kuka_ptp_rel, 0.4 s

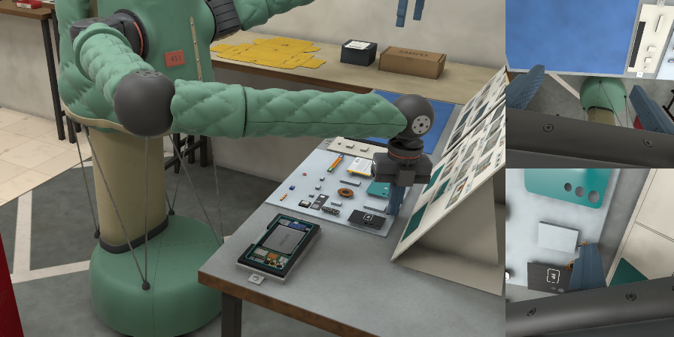R joints 95 33 -97 83 -86 85 -77, 901 -155 21, 0 0 -100, 81 59 0, 0. L joints 119 56 -95 107 -69 104 -128, 694 316 316, 0 0 -100, 0 -100 0, 110. Torso joints 490. Camera 1212 -1103 600, -52 72 -46, 80 60 3

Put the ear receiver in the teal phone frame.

R: PTP_REL {A1 0.71, A2 -0.03, A3 -0.51, A4 0.32, A5 0.40, A6 -0.32, A7 -15.99}
L: PTP_REL {A1 0.28, A2 -0.15, A3 0.14, A4 -0.31, A5 0.25, A6 0.34, A7 -0.05}
SET_torso({t1 -5.1})
